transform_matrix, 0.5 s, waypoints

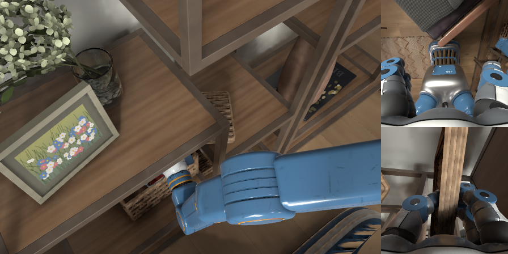R 298 -656 292, -23 -97 7, 8 6 100, 3, tips 0 -9 114, 15 18 117, -16 16 116. L 447 -18 710, 0 0 -100, 0 -100 0, 115, tips 0 72 116, 15 -71 117, -15 -71 117. Camera 459 -276 1025, -28 -42 -86, -81 59 -2
right matrix: 0.971 0.081 -0.226 0.298 -0.231 0.056 -0.971 -0.656 -0.065 0.995 0.073 0.292; gripper: 0.003; thumb: 0.000 -0.009 0.114; index: 0.015 0.018 0.117; middle: -0.016 0.016 0.116
left matrix: 1.000 -0.001 0.000 0.447 -0.001 -1.000 0.000 -0.018 0.000 0.000 -1.000 0.710; gripper: 0.115; thumb: 0.000 0.072 0.116; index: 0.015 -0.071 0.117; middle: -0.015 -0.071 0.117

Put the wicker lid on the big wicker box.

right matrix: 0.973 0.046 0.225 0.424 0.211 0.206 -0.955 -0.618 -0.091 0.977 0.191 0.281; gripper: 0.000; thumb: 0.000 0.003 0.105; index: 0.015 0.004 0.109; middle: -0.015 0.005 0.110
